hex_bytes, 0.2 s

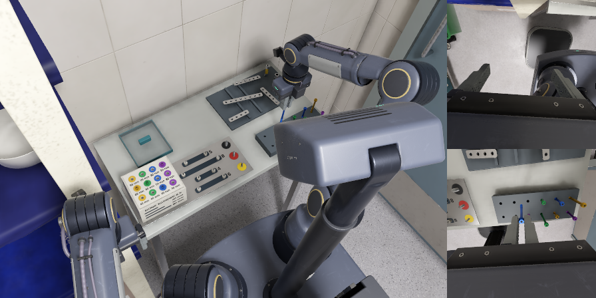R 230 930 771, 0 100 0, 84 0 54, 9. L -194 820 252, 0 100 0, 86 0 52, 110. Base. Camera 1944, 3 84 54, 100 -4 0

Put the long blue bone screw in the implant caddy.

837598792800800800FF6800800800800800800000800800800
